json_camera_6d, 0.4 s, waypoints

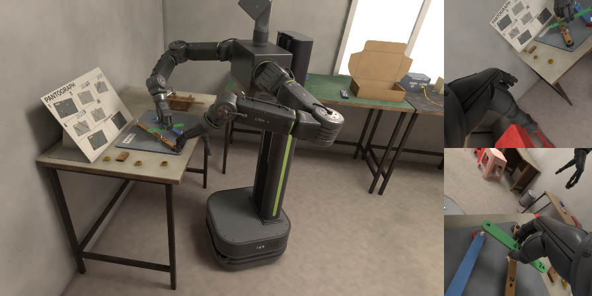R -245 -96 1320, -5 85 53, 47 49 -74, 16, tips 13 24 105, 20 53 105, 6 53 105, -8 35 47, -18 35 43. L -88 7 949, -6 85 52, 97 18 -18, 81, tips 13 10 103, 18 -89 104, 3 -90 105, -11 -90 102, -24 -88 86. Base. Camera 699, 6 -85 -52
{"right": {"position": [-0.245, -0.096, 1.320], "rotation": [0.883, -0.212, 0.419, 0.468, 0.487, -0.738], "gripper": 0.016, "thumb": [0.013, 0.024, 0.105], "index": [0.020, 0.053, 0.105], "middle": [0.006, 0.053, 0.105], "ring": [-0.008, 0.035, 0.047], "little": [-0.018, 0.035, 0.043]}, "left": {"position": [-0.088, 0.007, 0.949], "rotation": [0.243, -0.495, 0.834, 0.968, 0.176, -0.178], "gripper": 0.081, "thumb": [0.013, 0.010, 0.103], "index": [0.018, -0.089, 0.104], "middle": [0.003, -0.090, 0.105], "ring": [-0.011, -0.090, 0.102], "little": [-0.024, -0.088, 0.086]}, "base": [0.000, 0.000, 0.000]}

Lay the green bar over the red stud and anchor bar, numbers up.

{"right": {"position": [-0.248, -0.082, 1.328], "rotation": [0.882, -0.207, 0.423, 0.467, 0.486, -0.738], "gripper": 0.001, "thumb": [0.014, 0.033, 0.102], "index": [0.019, 0.048, 0.104], "middle": [0.005, 0.050, 0.104], "ring": [-0.008, 0.035, 0.048], "little": [-0.018, 0.035, 0.043]}, "left": {"position": [-0.089, 0.007, 0.949], "rotation": [0.243, -0.495, 0.834, 0.968, 0.176, -0.178], "gripper": 0.081, "thumb": [0.013, 0.010, 0.103], "index": [0.018, -0.089, 0.104], "middle": [0.003, -0.090, 0.105], "ring": [-0.011, -0.090, 0.102], "little": [-0.024, -0.088, 0.086]}, "base": [0.000, 0.000, 0.000]}
